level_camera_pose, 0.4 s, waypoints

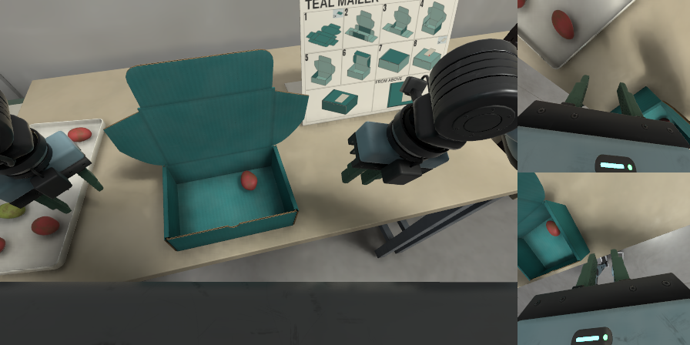R 170 359 223, -18 97 15, 98 18 1, 26. L -329 402 209, -3 100 6, 69 -2 72, 52. Base. Camera 1298, 0 84 54, 100 0 0
R542590306482597515598518501026 L418601302497600506569498572052 B500500500

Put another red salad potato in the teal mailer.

R543590306 L393603300499600500531500595052
